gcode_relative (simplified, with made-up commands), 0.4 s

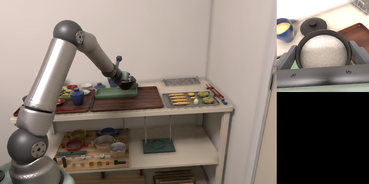R 699 262 915, 78 34 -53, 41 -91 1, 108. Base. Camera -138 -672 1333, 66 65 -37, 69 -72 -4

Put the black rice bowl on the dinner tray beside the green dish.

G91 G1 X-90.5 Y-4.4 Z-0.5 A0.0 B0.0 C0.0 S97.5
